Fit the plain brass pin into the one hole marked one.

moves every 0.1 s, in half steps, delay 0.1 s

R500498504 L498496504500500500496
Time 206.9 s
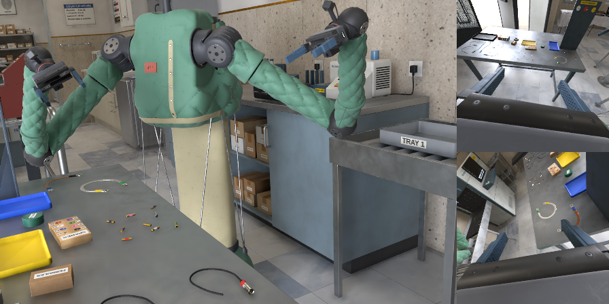C514 R371532595558551437418537456110e294600697 L547515553421537451452514587110e603584667

L490500496500498500500
L477506483500492500492
R498498502 L458514468502484500500
L442520457504478502497
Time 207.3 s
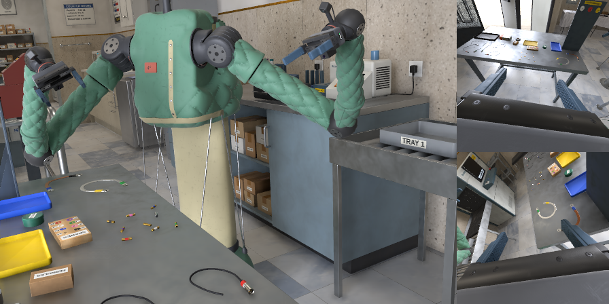C514 R371532595558551437418537456110e294600697 L542517549424538447447513584102e603584666

L434524449504472502500
L433528445504468502496
L435528445504464502500
L439526447504462502496
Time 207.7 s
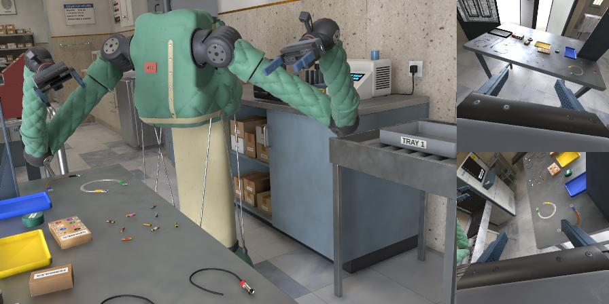C514 R370532594558551437418537456110e294600697 L529523537437539432430509570095e605580663

L440524449504462502500
L444522453506464504496
L448522457506464504500
L450522457504462502496
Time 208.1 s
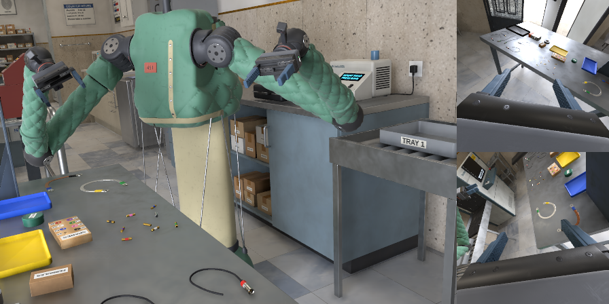C514 R370532595558551437418537456110e294600697 L517529525456541420413504549087e606575653

L452522460504462502500
L454520462506464502497e488470419
L454520462506462502500e486462411
L456520466504464502496e494434410
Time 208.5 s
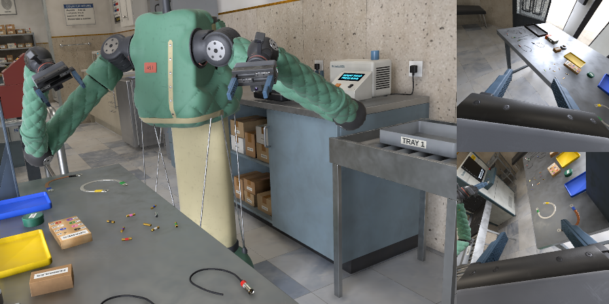C514 R370532594558551437418537456110e294600697 L508534517476543413404502527080e604571641

L459520470504466502500e502412412
L467516474504472502500e498418422
L473512479504476502500e475464431
L473514479504476502496e447522433
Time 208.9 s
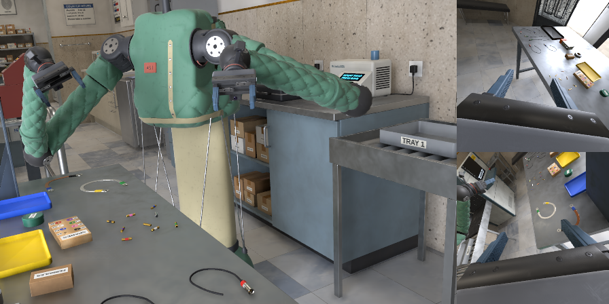C514 R370532595558551437418537456110e294600697 L499539509498546411400499502076e602555620

L469516474504474502500e421560430
L463518474504472502496e416552426
L463516478504474502500e445498429
L471512483504478500500e473448435
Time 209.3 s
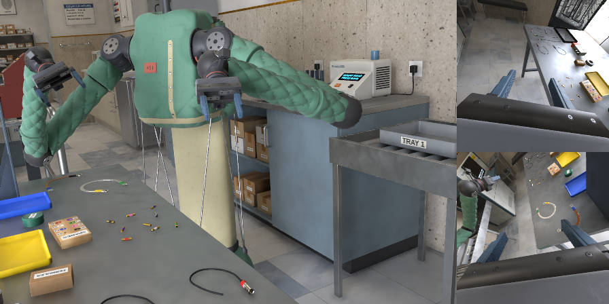C514 R370533594558551437418537456110e294600697 L492544503515549414402498482068e589561606

L477510485504480500500e483438441
L475512485504480502497e471452442
L473516481504478502500e457466440
L469518478504476502500e449476439
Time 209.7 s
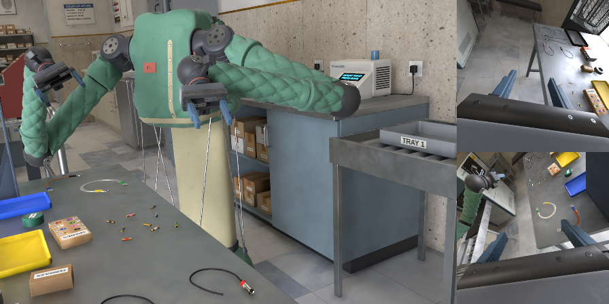C514 R370532595558551436418537456110e294600697 L487547499528551418406498467065e584549594

L465520476504474502496e437484437
L457524472506470502500e421492432
L452528468506466502496e405500429
L446532465506464504500e397508433
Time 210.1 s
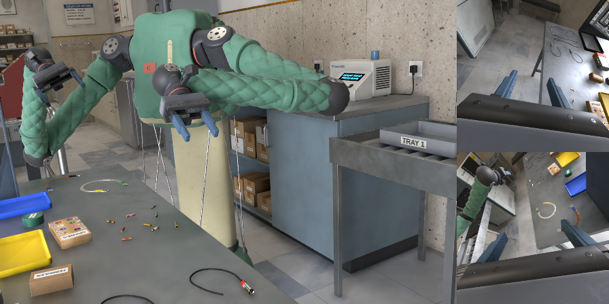C514 R370532594558551437418537456110e294600697 L479553492544554428416498446057e569546580

L446532467504466502496e399502439
L451532472504470502500e409488445
R500496504 L455528474504474502496e418468448
L453532470504474502500e421444446
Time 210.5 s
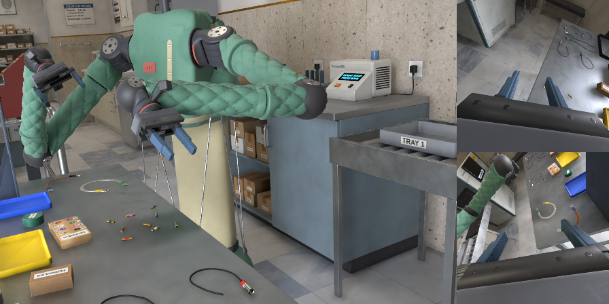C514 R370533594558551437418537456110e294600697 L468561485558557442430499428049e551542569

L448538465504474502500e409432443
L444544463504476502497e400442449
L438554461504480504500e392454455
L440558461502486504496e398466465
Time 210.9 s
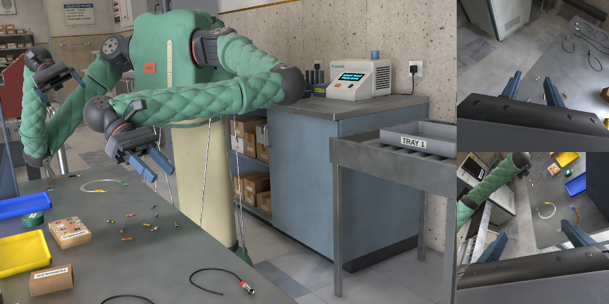C514 R370533594558551437418537456110e294600697 L456572476567559455444500417046e533529558

R500496504 L450554467502492502500e409472473
L461548478500498502496e427474480
L477534487e445480485
L486524491e456488490
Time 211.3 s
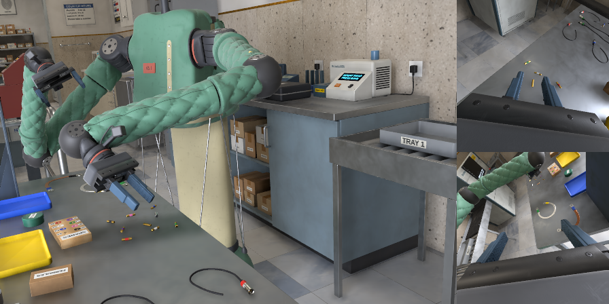C514 R370532595558551437418537456110e294600697 L448583470568560458448500415038e519522554

L494512498e472496495
Le480506497
hold
hold
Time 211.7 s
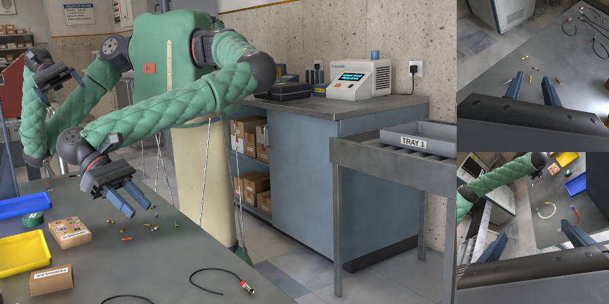C514 R370532595558551437418537456110e294600697 L447585470568560458447499415038e518521553

hold
L500496502
L500494504
L502492504
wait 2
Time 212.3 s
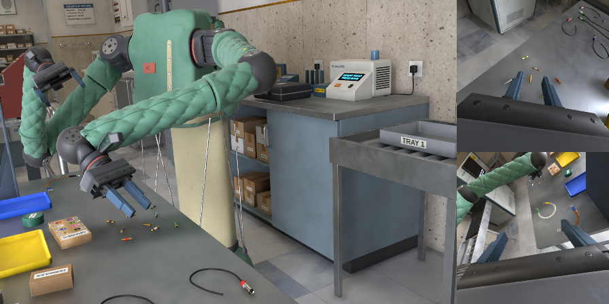C514 R370532595558551437418537456110e294600697 L447584470568560458447499415038e518521553

L500498502500500498492
L500500502
L502502502500500500484e478496495
L506504500e480490495
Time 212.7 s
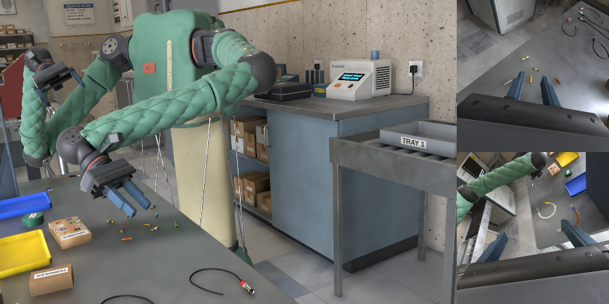C514 R370532595558551437418537456110e294600697 L447585470568560458447500415022e518520553

L506504500500498500496e476494495
L504506500e478500497
L504506500
L504506500
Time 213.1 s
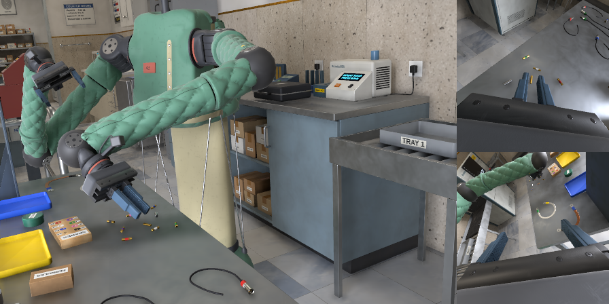C514 R370532595558551437418537456110e294600697 L448587469569560458448500415018e517518553

L504506500502498500500
L504506500
L502506502
L502506502
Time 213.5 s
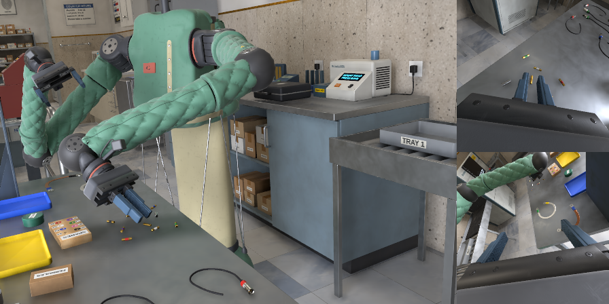C514 R370532595558551437418537456110e294600697 L449589469569560460449501414018e517519553

L502504502
L502504502
L500504502
L500502502
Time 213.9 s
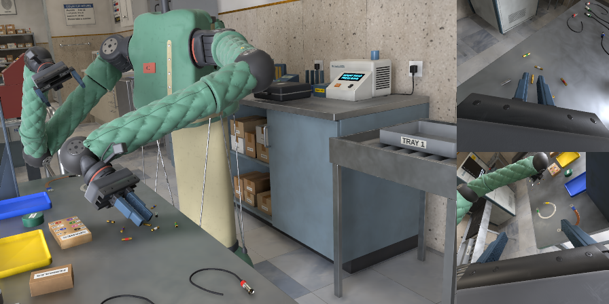C514 R370532595558551437418537456110e294600697 L450591469569560460449501414018e517520553

L500502502
L500502502
L500496502
hold
